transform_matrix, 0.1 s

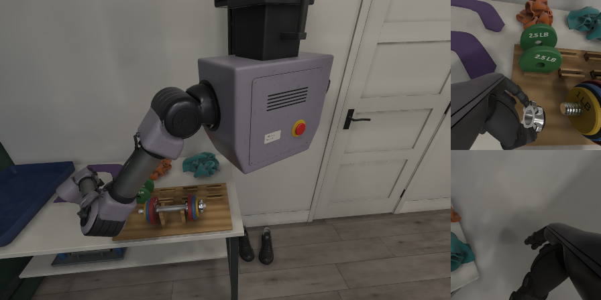R 498 -312 1232, 22 -6 -97, 97 11 21, 96, tips 15 -12 123, 26 105 124, 5 106 125, -16 106 122, -40 102 103. L 373 434 895, -51 -46 -73, -85 14 50, 20, tips 12 -22 124, 22 -69 125, 5 -45 63, -12 -43 56, -28 -40 51. Base. Camera -424 364 1590, 75 -43 -51, -51 -86 -2
right matrix: -0.093 0.971 0.220 0.498 0.992 0.108 -0.057 -0.312 -0.080 0.213 -0.974 1.232; gripper: 0.096; thumb: 0.015 -0.012 0.123; index: 0.026 0.105 0.124; middle: 0.005 0.106 0.125; ring: -0.016 0.106 0.122; little: -0.040 0.102 0.103
left matrix: 0.127 -0.853 -0.507 0.373 -0.876 0.143 -0.460 0.434 0.464 0.502 -0.729 0.895; gripper: 0.020; thumb: 0.012 -0.022 0.124; index: 0.022 -0.069 0.125; middle: 0.005 -0.045 0.063; ring: -0.012 -0.043 0.056; little: -0.028 -0.040 0.051
base: 0.000 0.000 0.000

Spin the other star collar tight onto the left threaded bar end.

right matrix: -0.094 0.971 0.220 0.498 0.992 0.109 -0.056 -0.312 -0.079 0.213 -0.974 1.232
left matrix: 0.194 -0.807 -0.558 0.374 -0.806 0.193 -0.559 0.421 0.559 0.558 -0.614 0.895; gripper: 0.005; thumb: 0.020 -0.058 0.111; index: 0.019 -0.034 0.110; middle: 0.005 -0.045 0.062; little: -0.027 -0.040 0.051
